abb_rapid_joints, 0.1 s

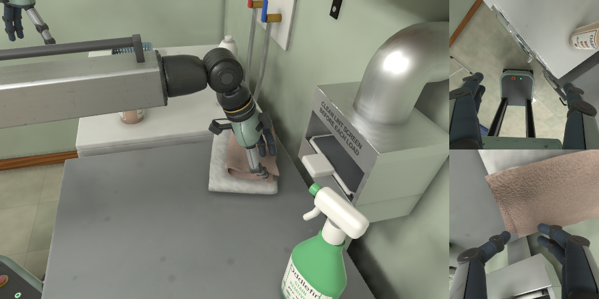R joints 45 93 259 -2 -67 -63, 604 -723 90, 27 -33 -90, 93 34 16, 44, tips 0 -31 146, 12 30 147, -12 29 147. L joints -27 109 166 0 -109 117, 554 -71 218, 0 0 -100, 0 -100 0, 126, tips 0 75 145, 12 -74 147, -12 -74 147. Torso joints 616. Camera 103 -891 563, 67 36 -65, 51 -86 5
T_ROB_R: MoveAbsJ [44.9,92.8,258.7,-2.2,-67.5,-62.5], vmax, fine, tool0;
T_ROB_R: g_MoveTo 43.7;
T_ROB_R: Set_thumb [0.0,-31.2,145.5];
T_ROB_R: Set_index [11.5,29.9,146.8];
T_ROB_R: Set_middle [-11.5,29.4,146.7];
T_ROB_L: MoveAbsJ [-26.6,108.7,165.6,-0.3,-108.6,116.5], vmax, fine, tool0;
T_ROB_L: g_MoveTo 126.1;
T_ROB_L: Set_thumb [0.0,75.2,145.4];
T_ROB_L: Set_index [11.5,-74.1,146.5];
T_ROB_L: Set_middle [-11.5,-74.1,146.5];
Set_torso [616.5];

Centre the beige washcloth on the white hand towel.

T_ROB_R: MoveAbsJ [44.9,91.8,258.1,-2.1,-66.4,-62.4], vmax, fine, tool0;
T_ROB_R: g_MoveTo 44.0;
T_ROB_R: Set_thumb [0.0,-31.9,145.5];
T_ROB_R: Set_index [11.5,29.4,146.6];
T_ROB_R: Set_middle [-11.5,29.2,146.7];
